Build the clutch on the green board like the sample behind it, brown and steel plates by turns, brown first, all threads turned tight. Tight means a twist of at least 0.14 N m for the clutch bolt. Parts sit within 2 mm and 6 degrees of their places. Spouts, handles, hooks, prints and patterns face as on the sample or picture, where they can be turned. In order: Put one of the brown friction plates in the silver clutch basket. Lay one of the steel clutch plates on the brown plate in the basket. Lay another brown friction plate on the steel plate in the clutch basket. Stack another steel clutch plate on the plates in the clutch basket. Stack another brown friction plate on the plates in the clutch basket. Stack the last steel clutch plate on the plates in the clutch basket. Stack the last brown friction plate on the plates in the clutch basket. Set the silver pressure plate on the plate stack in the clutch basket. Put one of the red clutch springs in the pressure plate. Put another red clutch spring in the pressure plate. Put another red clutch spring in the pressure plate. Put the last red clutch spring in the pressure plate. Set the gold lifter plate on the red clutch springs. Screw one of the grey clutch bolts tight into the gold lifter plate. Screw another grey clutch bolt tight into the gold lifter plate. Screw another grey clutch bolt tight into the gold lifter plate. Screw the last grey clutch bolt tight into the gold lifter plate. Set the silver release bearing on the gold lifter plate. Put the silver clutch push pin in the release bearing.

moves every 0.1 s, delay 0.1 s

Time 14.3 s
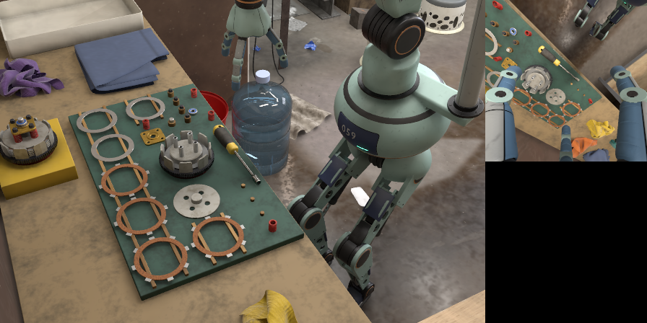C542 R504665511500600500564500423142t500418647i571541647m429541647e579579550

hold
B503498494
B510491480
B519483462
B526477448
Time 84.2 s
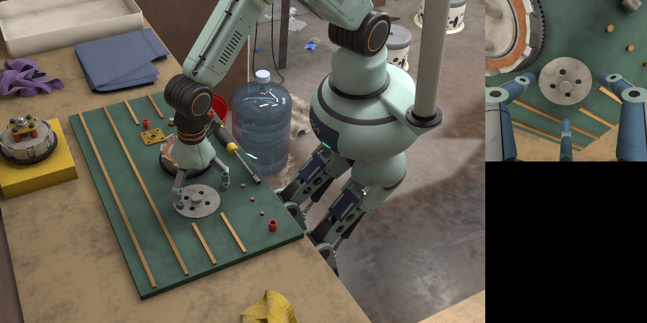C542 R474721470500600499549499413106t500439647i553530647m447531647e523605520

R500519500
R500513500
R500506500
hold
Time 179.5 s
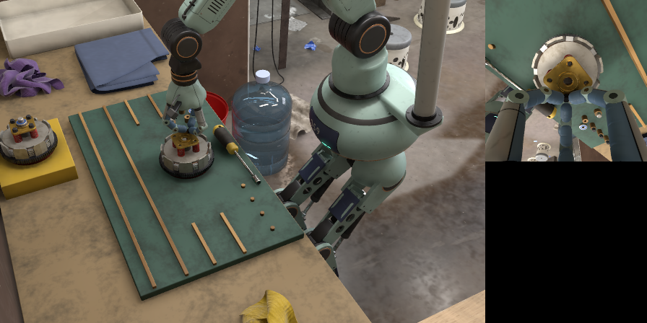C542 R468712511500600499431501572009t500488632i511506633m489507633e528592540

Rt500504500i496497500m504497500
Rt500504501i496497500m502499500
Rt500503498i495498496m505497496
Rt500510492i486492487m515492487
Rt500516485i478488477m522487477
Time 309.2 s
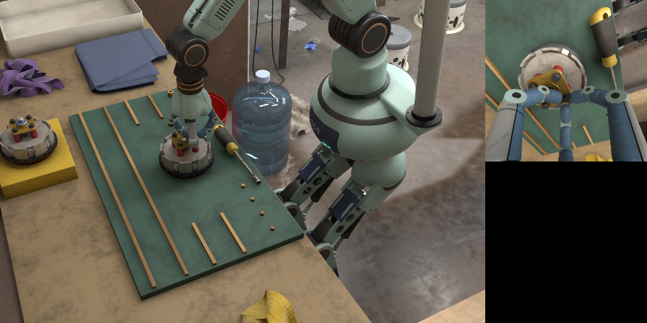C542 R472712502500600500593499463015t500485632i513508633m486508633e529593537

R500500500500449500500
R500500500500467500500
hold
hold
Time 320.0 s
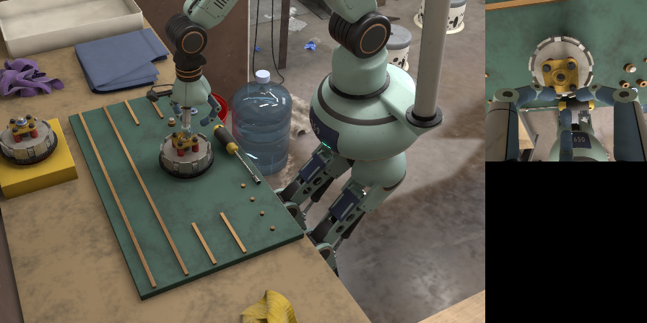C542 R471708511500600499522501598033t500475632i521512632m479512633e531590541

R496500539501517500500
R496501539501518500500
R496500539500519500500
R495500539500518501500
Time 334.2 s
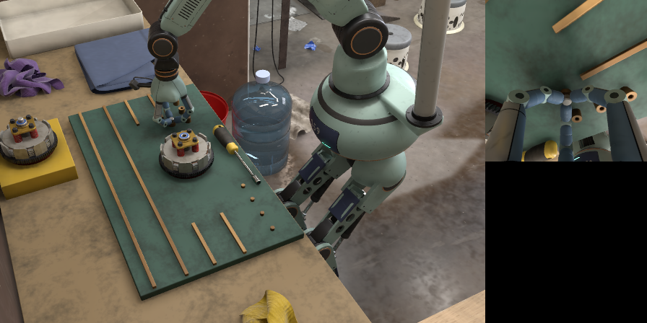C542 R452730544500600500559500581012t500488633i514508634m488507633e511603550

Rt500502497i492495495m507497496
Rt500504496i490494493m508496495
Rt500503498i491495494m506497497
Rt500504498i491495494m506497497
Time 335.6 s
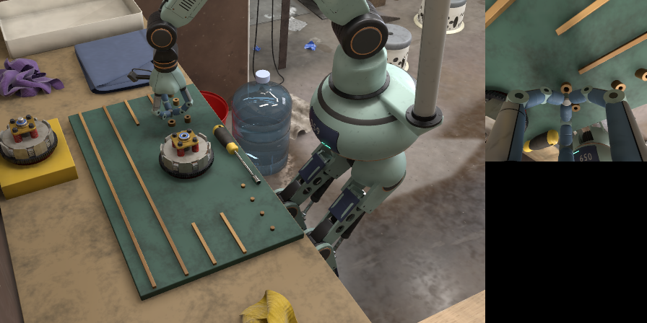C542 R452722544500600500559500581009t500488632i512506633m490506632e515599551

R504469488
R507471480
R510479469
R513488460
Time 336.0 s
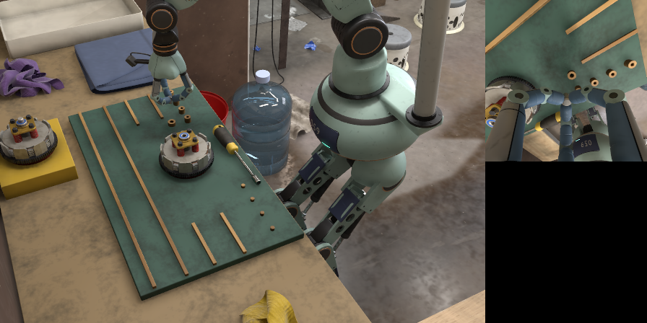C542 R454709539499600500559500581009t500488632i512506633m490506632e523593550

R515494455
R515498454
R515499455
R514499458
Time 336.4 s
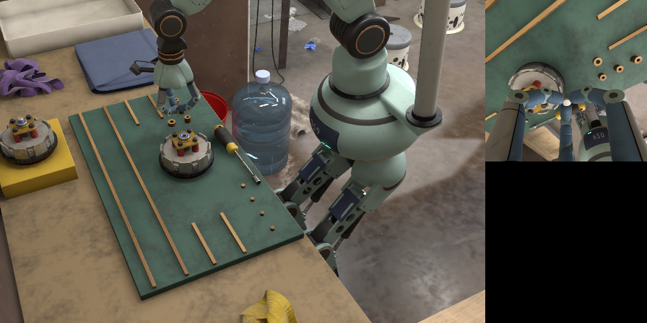C542 R460705520499600500559500581009t500488632i512506633m490506632e527591544

R511501466
R508503476
R504503488
R501503496
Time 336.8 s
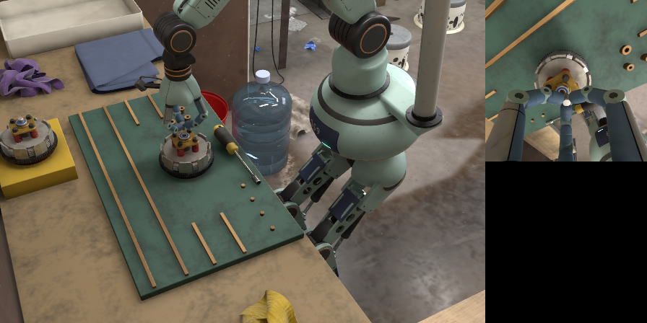C542 R465705505500600500559500581009t500488632i512506633m490506632e528592539

hold
hold
hold
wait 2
R500504501
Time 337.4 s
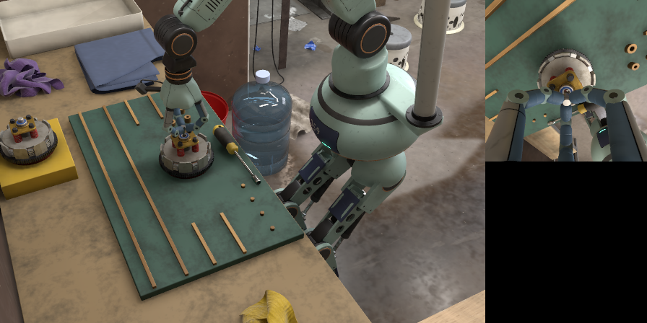C542 R465706504500600500559500581009t500488632i512506633m490506632e528593539

R500507501
R500509500
R499510500
R500507500
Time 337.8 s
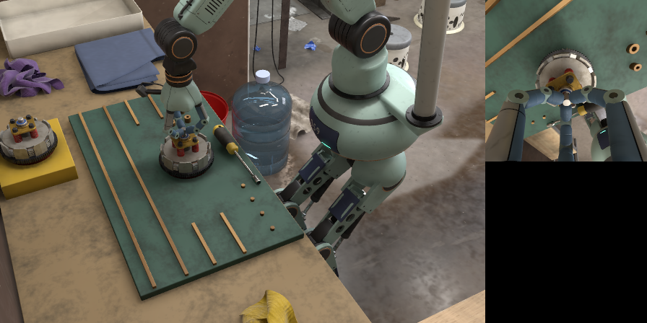C542 R465709505500600500559500581009t500488632i512506633m490506632e527594538

R500503500
hold
Rt500504497m505497497
hold
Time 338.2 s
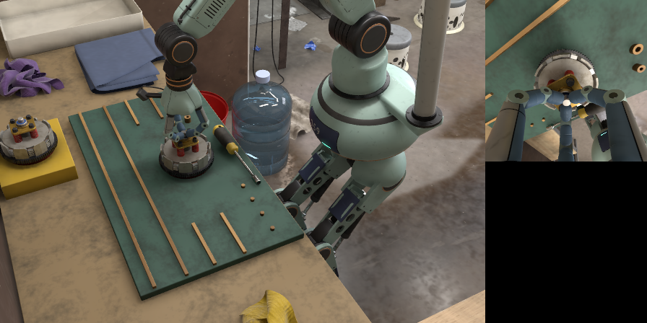C542 R465711504500600500559500581009t500488632i512506633m490506632e526594538

hold
Rt500502499i496498498m503499499
Rt500501500i500500501m501500500
Rt500498500i502501500m498501500
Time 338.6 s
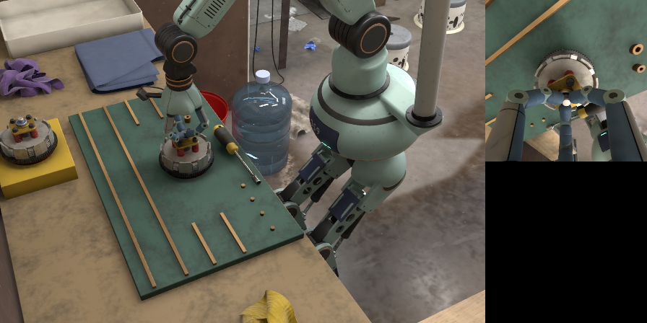C542 R465711505500600500559500581009t500487632i512506633m489505632e526594538

Rt500497500i503501500m498502500
hold
hold
Ri500501500m499501500
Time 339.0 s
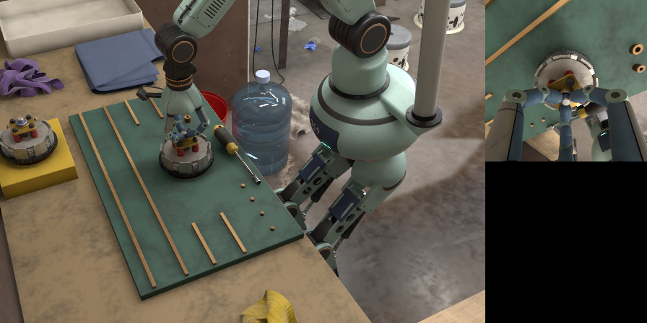C542 R465711505500600500559500581015t500485632i515507633m487507633e526594538

Rm499501500
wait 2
R500494500t500488501i509506500m490506500
R500486500t500483502i514508501m485509501
R500475501
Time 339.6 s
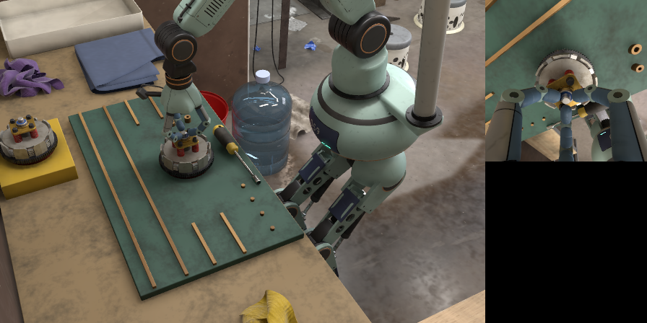C542 R465709504500600500559500581027t500478633i518511633m482510633e526594538

R501468504
R502465514500499500500i503502500
R502465525500497500500
R503469536500496499500
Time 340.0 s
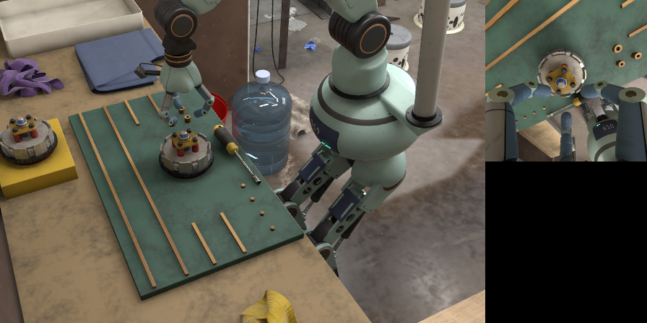C542 R465697507499600500558501581049t500467634i528516634m472517634e532589542

R504474541500496499500
R503480535501497500500
R502486526501497500500
R501492515
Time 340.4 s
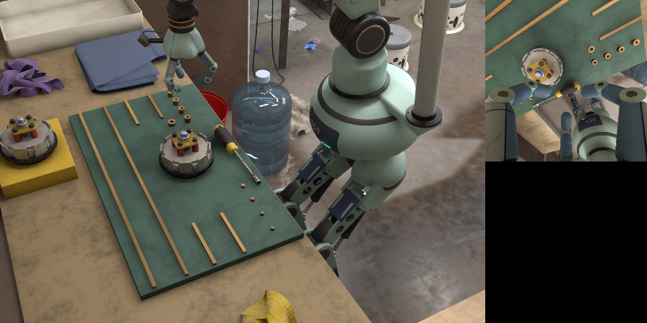C542 R467685524499600499553501585050t500467634i528516634m471517634e541584549

hold
R500500501
hold
hold
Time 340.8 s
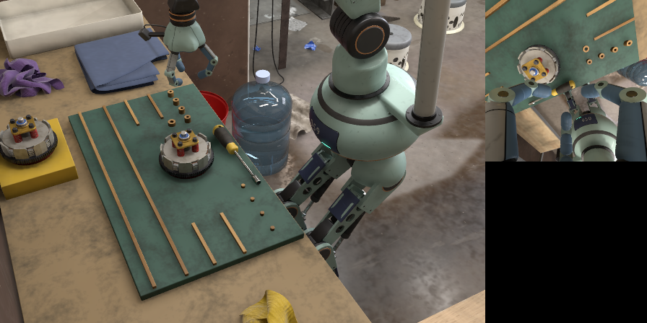C542 R467683527500600500552500585050t500467634i528516634m471517634e543583551

hold
hold
hold
hold
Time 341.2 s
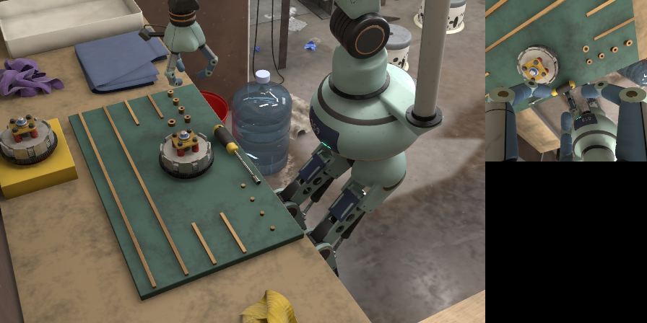C542 R467683527500600500552500585050t500467634i528516634m471517634e543583551

hold
hold
hold
hold
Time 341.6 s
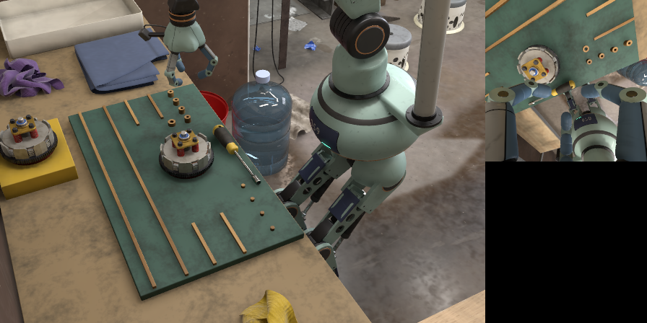C542 R467683527500600500552500585050t500467634i528516634m471517634e543583551

done
